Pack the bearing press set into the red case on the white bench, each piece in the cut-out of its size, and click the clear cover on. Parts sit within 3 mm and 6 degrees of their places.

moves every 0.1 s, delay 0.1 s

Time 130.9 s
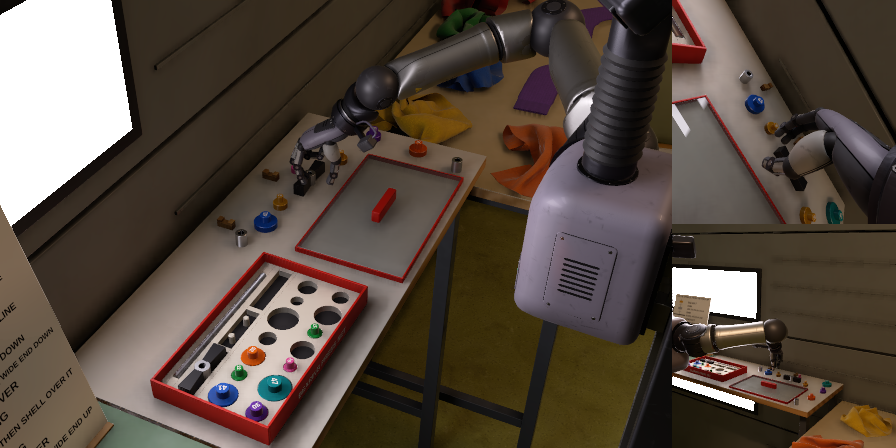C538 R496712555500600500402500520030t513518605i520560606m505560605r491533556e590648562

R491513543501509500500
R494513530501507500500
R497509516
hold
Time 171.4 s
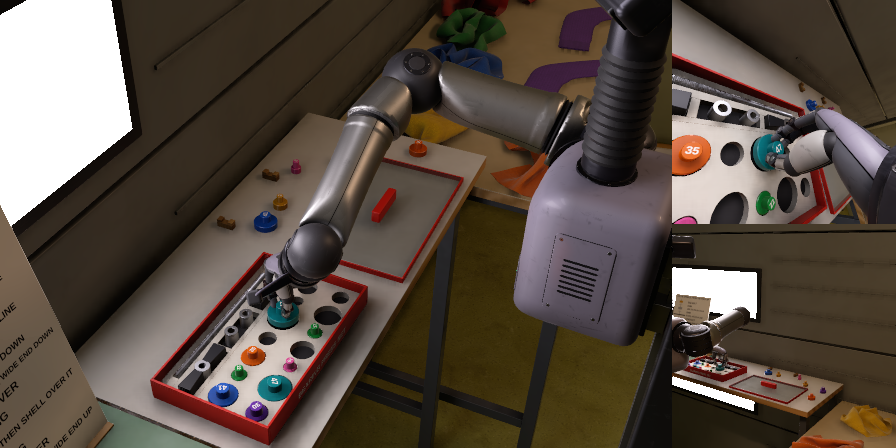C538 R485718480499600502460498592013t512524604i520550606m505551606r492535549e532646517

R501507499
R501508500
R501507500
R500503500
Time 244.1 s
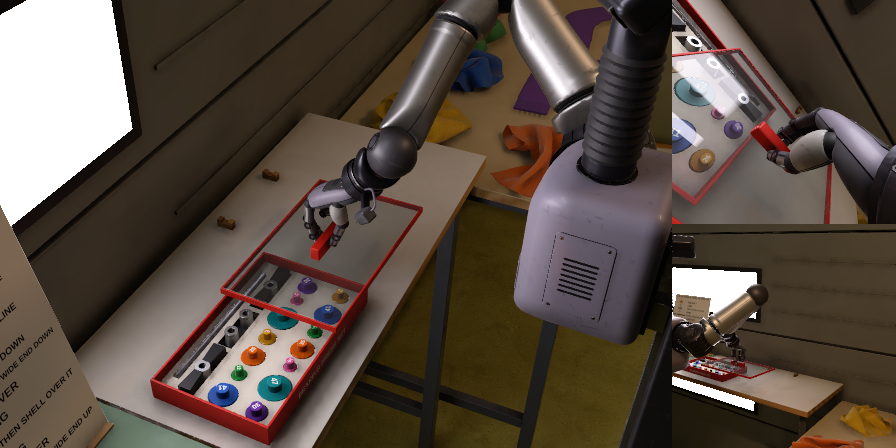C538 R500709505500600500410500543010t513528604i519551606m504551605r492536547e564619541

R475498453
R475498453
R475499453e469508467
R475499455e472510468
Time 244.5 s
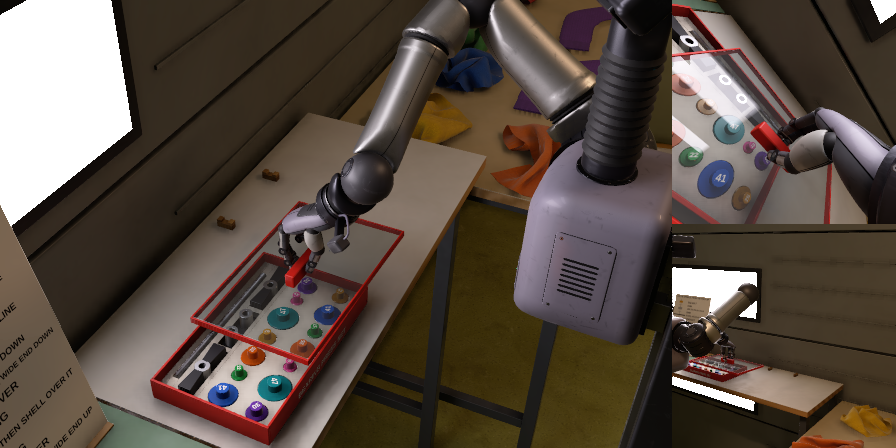C538 R491709490501600500410501544010t512528604i519551606m504551605r492536547e551619529

R477500457
R479500461
R482501466500500501500
R486504473
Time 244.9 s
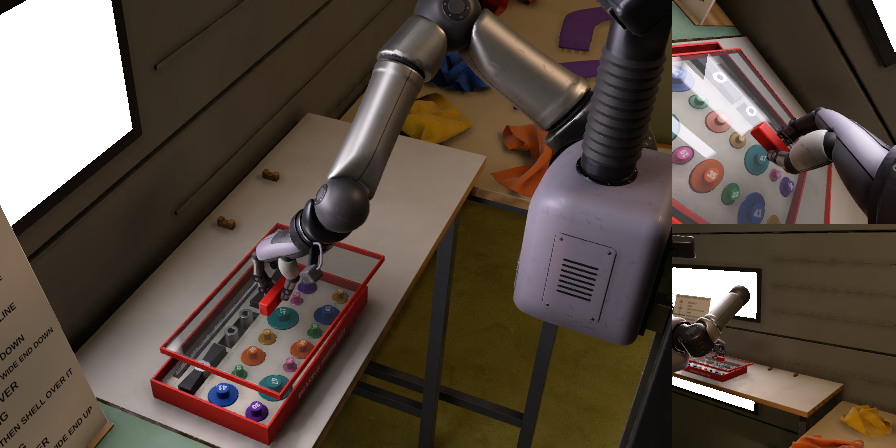C538 R483709476501600500410501544010t513528604i519551606m504551605r492536547e542623518

R490506480
R494506487
hold
hold
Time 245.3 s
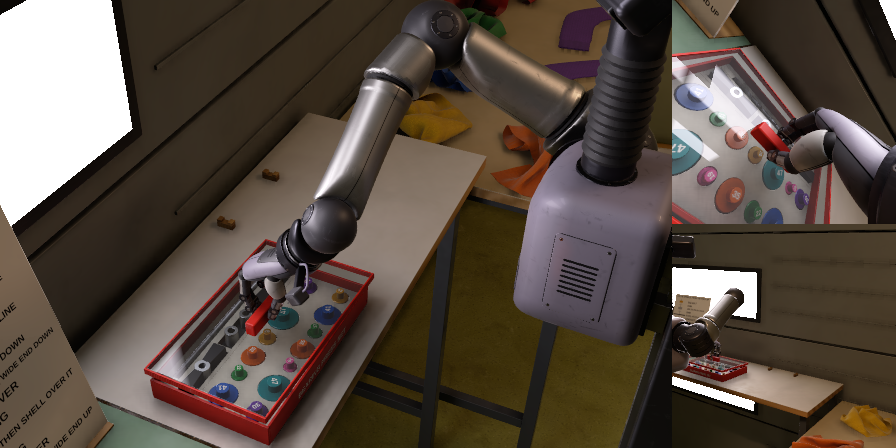C538 R479711469500600500410500544010t513528604i519551606m504551605r492536547e538626511

hold
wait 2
Rt501526488m500487493
R501498501
hold
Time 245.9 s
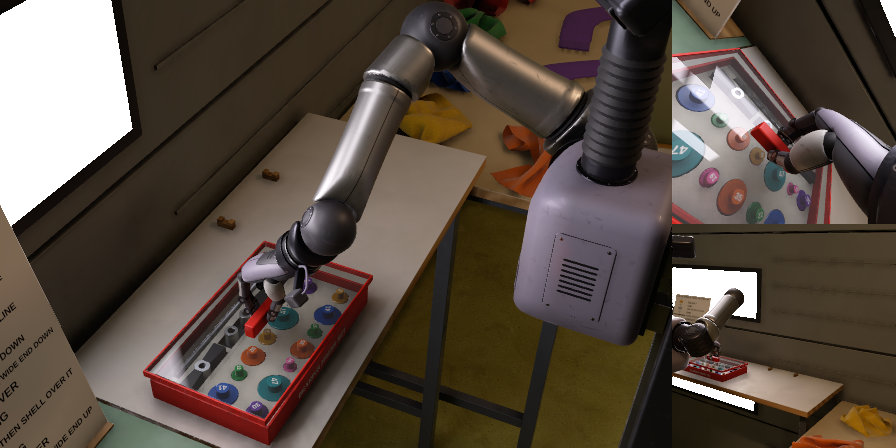C538 R479712469500600500410500544010t512528604i519551606m504551605r492536547e537626511

hold
hold
R501499499
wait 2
R501501499500501501500
R501503499501502501500
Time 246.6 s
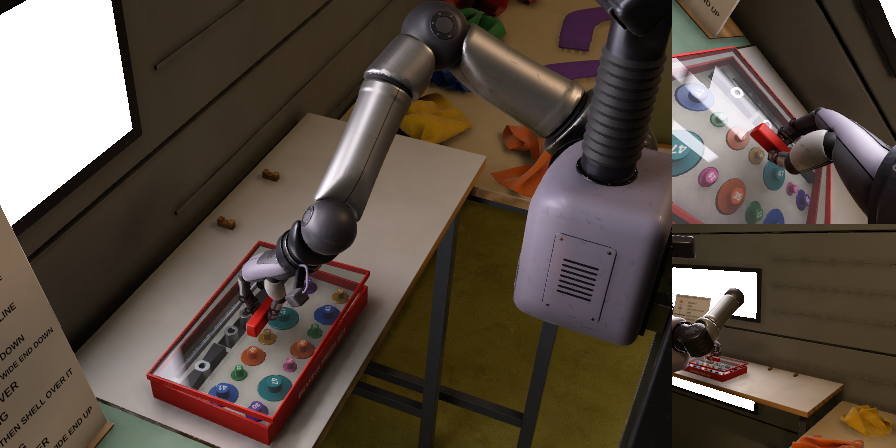C538 R479712469500600500410500544010t511528604i519551606m504551605r492536547e537626511

R501504499501503502500
R500504499
R500502499500502502500
hold
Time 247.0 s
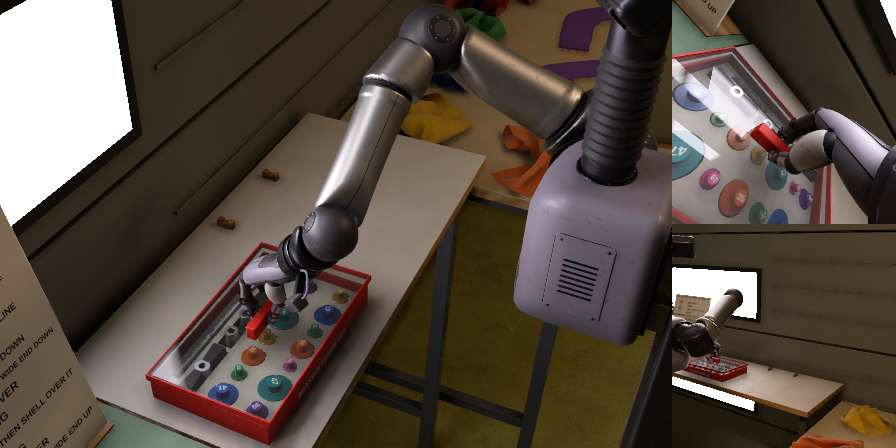C538 R479713469498600500412498547010t511528604i519551606m504551605r492536547e537627510

hold
Rt503525489
hold
hold
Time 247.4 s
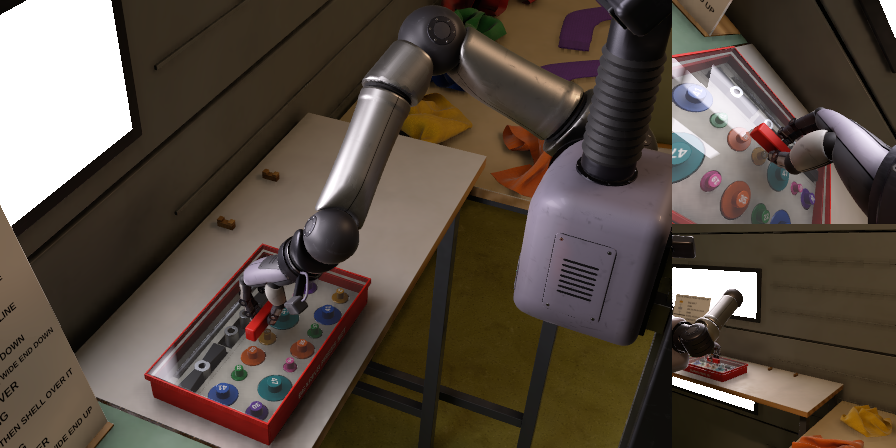C538 R479713469497600500412497548010t511528604i519551606m504551605r492536547e536627509

R501499500
R501500500
R501501500501499500500
R501502499
R501503499
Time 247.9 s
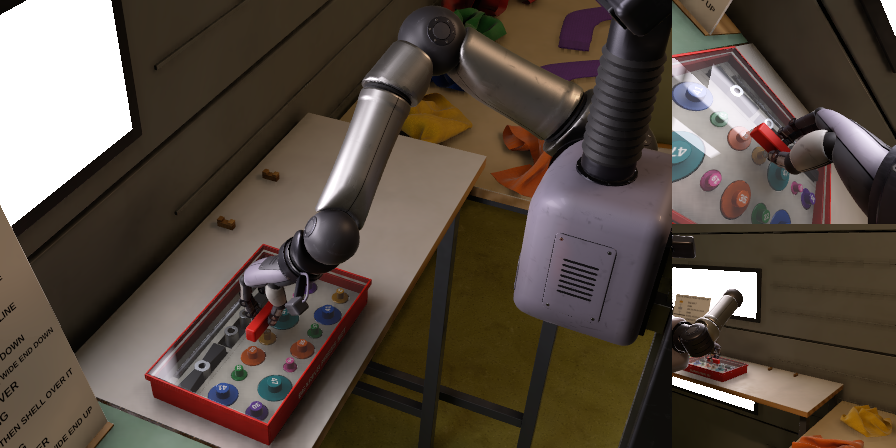C538 R479714469497600501412497547010t511528604i519551606m504551605r492536547e536627509

R501504499500500500500
R500504500
R500503500
R501502500
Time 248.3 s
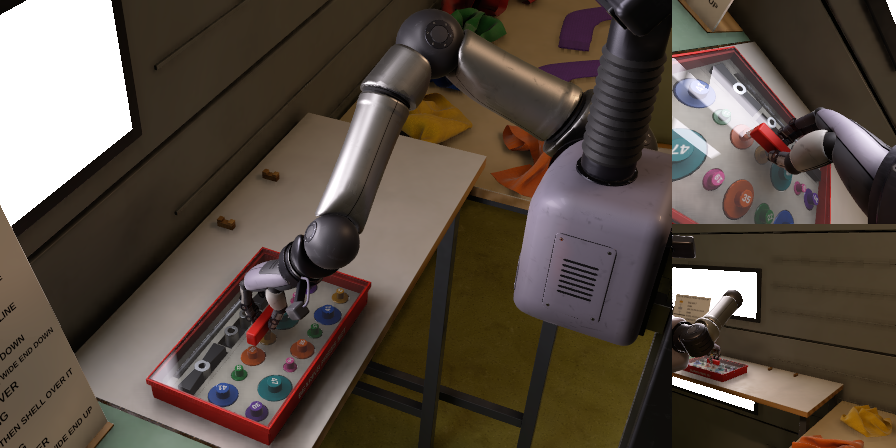C538 R479716469497600501412497547010t511528604i519551606m504551605r492536547e536628509

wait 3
R501502500
R501504500
R501506500t504526489
R501507500
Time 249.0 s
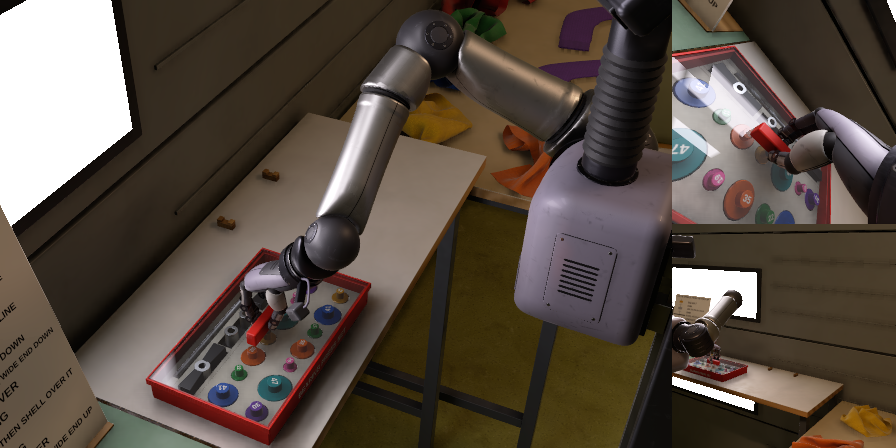C538 R479716469497600501412497547010t511528604i519550606m504551605r492536547e536628509

R501509500
R500510499
R500511499
hold
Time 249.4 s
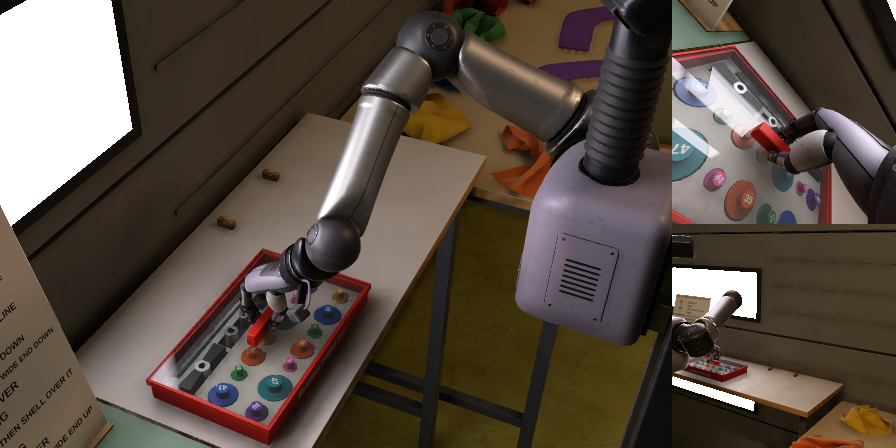C538 R479716469496600501412496547010t511528604i519550606m505551605r492536547e535629509

Rt504527488
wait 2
R501507500
R501505500
R500503500
R500500500
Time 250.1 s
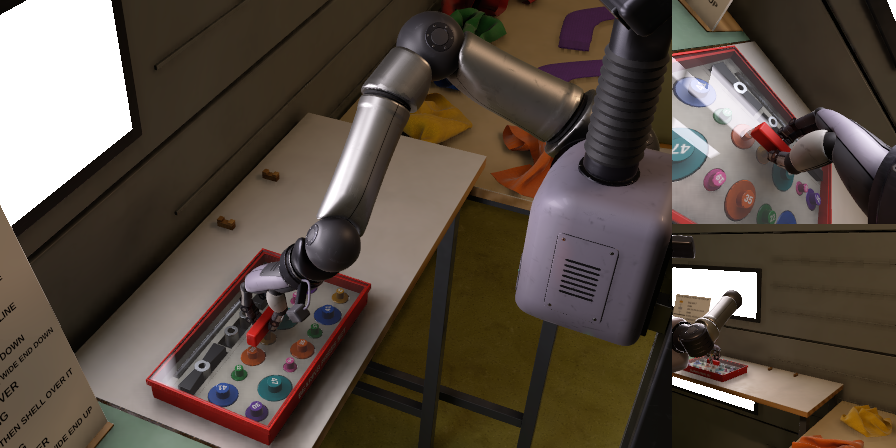C538 R479716469497600501412497547010t512528604i519550606m505551605r492536547e535629509

R501498500
R501496500
hold
hold
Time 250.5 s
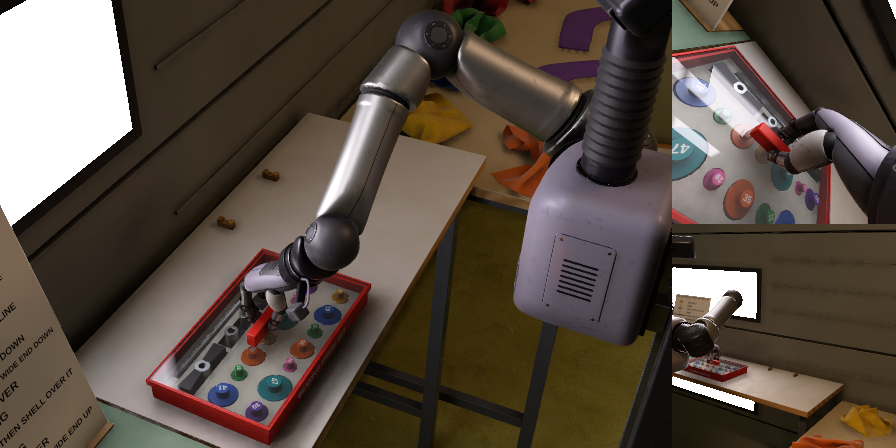C538 R479716469498600501412497547010t512528604i519551606m505551605r492536547e536628509

hold
Rt502514495i500492497m500493497
Rt499500500i500499500m500499500
Rt500499500i500501500m500501500
Rt500498500i499503500m500503500
R501499499t500497499i499504499m500504499
